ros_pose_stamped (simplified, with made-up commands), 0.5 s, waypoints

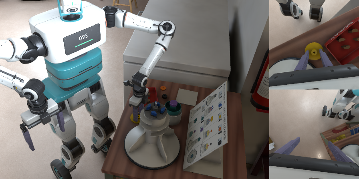R 357 -362 978, 0 0 -100, 0 100 0, 128. L 374 151 748, 0 0 -100, -27 96 0, 46. Base. Camera 1111 -635 1881, -53 54 -66, 70 71 2
right_pose: {position: {x: 0.3571, y: -0.3623, z: 0.9783}, orientation: {x: 0.001, y: 1.000, z: 0.000, w: 0.001}}
right_gripper: {position: 0.1280}
left_pose: {position: {x: 0.3743, y: 0.1511, z: 0.7476}, orientation: {x: -0.136, y: 0.991, z: 0.000, w: 0.000}}
left_gripper: {position: 0.0461}
base: {forward: 0.0000, left: 0.0000, turn_left: 0.000}

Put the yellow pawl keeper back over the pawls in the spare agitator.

left_pose: {position: {x: 0.3743, y: 0.1511, z: 0.7478}, orientation: {x: -0.136, y: 0.991, z: 0.000, w: -0.001}}
left_gripper: {position: 0.0000}
